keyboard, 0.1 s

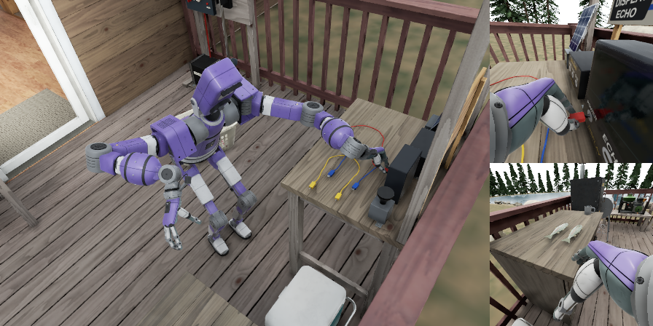R -307 1101 730, 49 82 -30, -52 0 -86, 96, tips 15 -12 123, 21 106 124, 4 106 125, -13 107 122. L 480 1203 1071, 47 82 -33, -57 -1 -82, 5, tips 14 -31 124, 16 -57 125, 6 -45 62, -10 -43 55. Base. Camera 1256, -7 72 69, 100 10 0

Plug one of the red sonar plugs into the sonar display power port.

L> x5 thumb 2 0 0
